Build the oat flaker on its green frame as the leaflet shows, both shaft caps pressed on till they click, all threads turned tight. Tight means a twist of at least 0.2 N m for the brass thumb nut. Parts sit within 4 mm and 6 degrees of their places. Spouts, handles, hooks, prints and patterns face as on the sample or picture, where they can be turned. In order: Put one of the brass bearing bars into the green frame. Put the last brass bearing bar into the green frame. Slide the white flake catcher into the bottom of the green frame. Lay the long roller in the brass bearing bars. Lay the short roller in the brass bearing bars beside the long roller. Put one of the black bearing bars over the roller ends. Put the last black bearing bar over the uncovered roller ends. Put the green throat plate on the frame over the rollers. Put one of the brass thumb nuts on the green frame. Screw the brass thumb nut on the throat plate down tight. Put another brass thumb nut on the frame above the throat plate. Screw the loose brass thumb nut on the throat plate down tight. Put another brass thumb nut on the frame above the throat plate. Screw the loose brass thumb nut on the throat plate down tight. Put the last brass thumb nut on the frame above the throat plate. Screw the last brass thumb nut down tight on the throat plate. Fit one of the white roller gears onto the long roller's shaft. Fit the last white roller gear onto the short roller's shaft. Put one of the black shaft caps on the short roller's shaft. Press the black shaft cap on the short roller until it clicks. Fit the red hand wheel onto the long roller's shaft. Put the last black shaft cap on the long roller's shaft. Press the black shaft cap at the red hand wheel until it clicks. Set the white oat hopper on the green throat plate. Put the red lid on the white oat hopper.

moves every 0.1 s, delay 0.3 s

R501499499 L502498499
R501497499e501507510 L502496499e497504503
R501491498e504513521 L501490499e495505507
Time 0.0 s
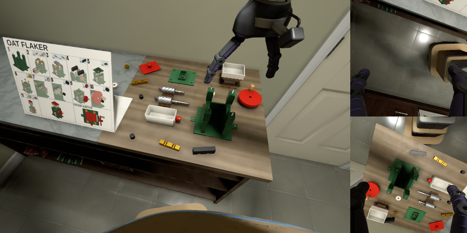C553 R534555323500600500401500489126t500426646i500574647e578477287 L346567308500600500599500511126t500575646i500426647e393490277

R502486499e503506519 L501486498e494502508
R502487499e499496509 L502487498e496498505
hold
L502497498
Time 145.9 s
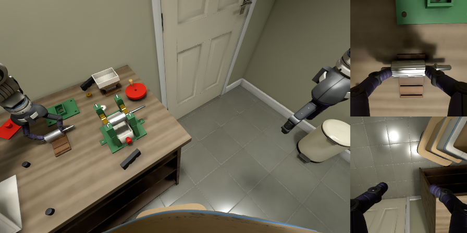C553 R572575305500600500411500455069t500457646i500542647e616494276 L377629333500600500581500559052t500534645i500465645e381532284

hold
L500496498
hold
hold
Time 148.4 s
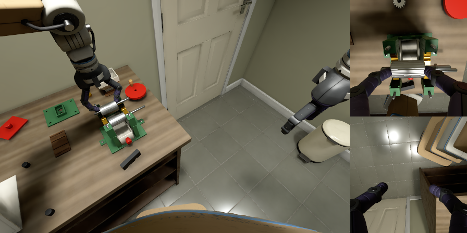C553 R572576304500600500411500455069t500457646i500542647e616494276 L440598342500600500582500557052t500533645i500465646e414510295

hold
hold
hold
L497498498
hold
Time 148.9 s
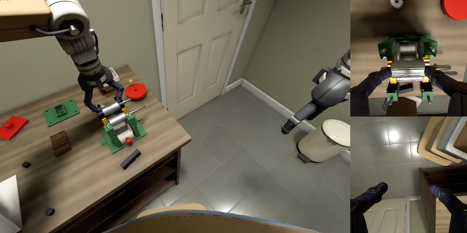C553 R572576304500600500411500455069t500457646i500542647e616494276 L440600343500600500582500557052t500533645i500465646e415512296

hold
L499497497
hold
hold
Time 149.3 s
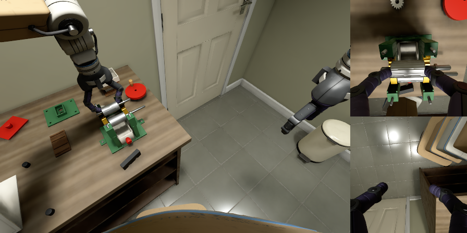C553 R572576304500600500411500455069t500457646i500542647e616494276 L440600343500600500582500557052t500533645i500465646e415512296

L500502499
L501507499
L501509498
L500508498500499500500
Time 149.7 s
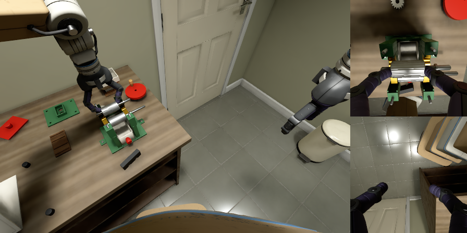C553 R572576304500600500411500455069t500457646i500542647e616494276 L440601342500600500582500557052t500533645i500465646e415513296

L500507498
L500506498500500500500
L499506498
L499504498
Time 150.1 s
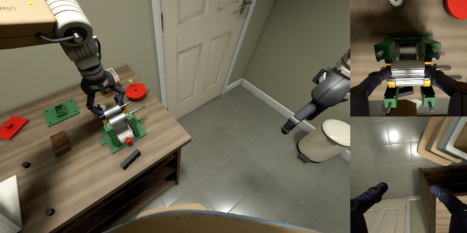C553 R572576304500600500411500455069t500457646i500542647e616494276 L440605342500600500582500557052t500533645i500465646e416515296

L499502498
L499502498
hold
hold
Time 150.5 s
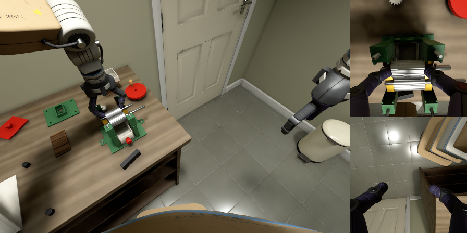C553 R572576304500600500411500455069t500457646i500542647e616494276 L441608342500600500582500557052t500533645i500465646e416517297

L499500498t500475493i500537488
Lt500491498i500513498
Lt500501500i500499500
Lt500503500i500497500
Lt500503500i500497500
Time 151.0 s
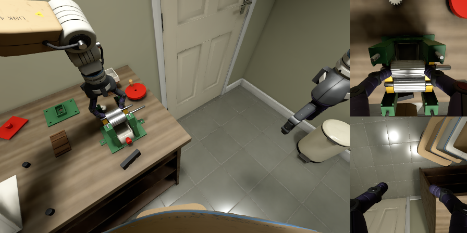C553 R572576304500600500411500455069t500457646i500542647e616494276 L440608343500600500582500557053t500534645i500465646e416518297

hold
hold
Lt500501500
hold
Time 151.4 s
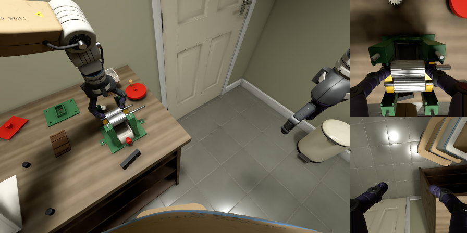C553 R572576305500600500411500455069t500457646i500542647e616494276 L440608343500600500582500557058t500537645i500462646e416518297

Lt500501500i500498501
hold
hold
L499493498
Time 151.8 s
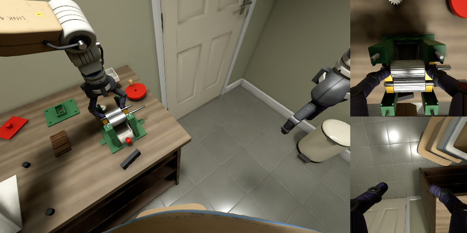C553 R571576305500600500411500455069t500457646i500542647e616494276 L440608343500600500582500557059t500537645i500462646e416518297

L499486498
L499483498t500501500i500501500
L499485498i500501500
L499490498
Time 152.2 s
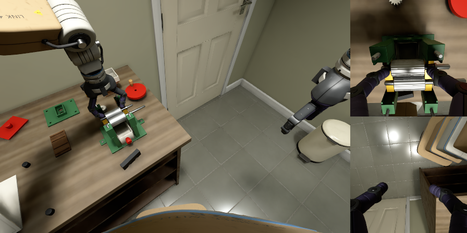C553 R571576305500600500411500455069t500457646i500542647e616494276 L440606342500600500582500557061t500538645i500460646e416516297

hold
Lt500501501
hold
L499498498t500494500i500506500
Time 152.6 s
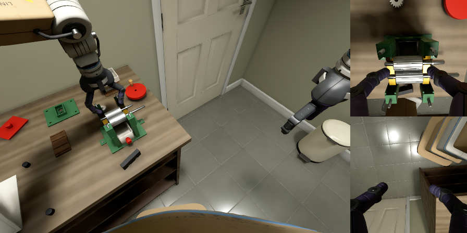C553 R572576305500600500411500455069t500457646i500542647e616494276 L440602343500600500582500557061t500539645i500461646e416514296

L500489496500501500500t500488500i500512500
L502477493500504500500t500488500i500512500
L503462490500507500500t500488500i500512500
L504451488500509500500t500496499i500505499
L505444487500512500500t500486496i500520494e508463485
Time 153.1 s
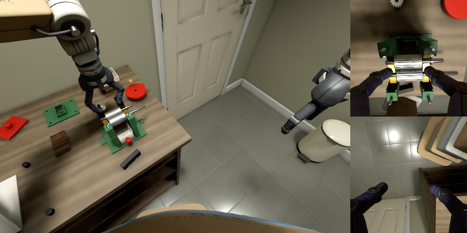C553 R572576304500600500411500455069t500457646i500542647e616494276 L441598342500600500583500555043t500530646i500470647e415511295

L505440485499515500500t500497499i500505499e512460481
L506439484499517500500t500486496i500519494e515461478
L507440481499518500500t500504502i500495503e517461474
L512449471499519500500i500494503e511464472
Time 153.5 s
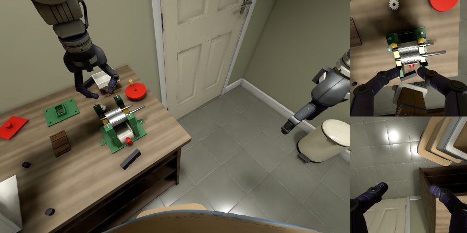C553 R572575304500600500411500455069t500457646i500542647e616494276 L443579338500600501590500543020t500519644i500482644e415500291

L517461460499519500500
L521480450499520500500
L523500448499521500500
L520523455499521499500
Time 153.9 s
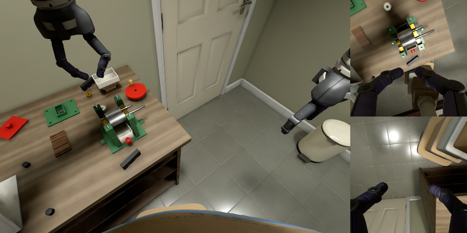C553 R571576305500600500411500455069t500457646i500542647e616494276 L448554326500600500599500514023t500521646i500481646e419480277

L514543468499521499500
L507556483499521499500
L502560494500520499500
L500561498500519499500
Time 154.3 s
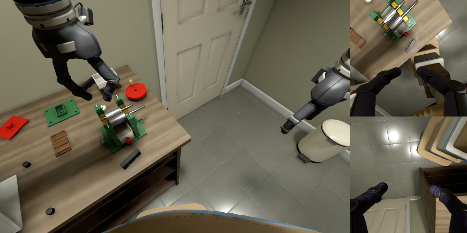C553 R571576305500600500411500455069t500457646i500542647e616494277 L456562309499600500599501484025t500522646i500480647e412480276

L499561498500518499500
L499563497500517499500
L499561498501515499500
L499556499501513500500
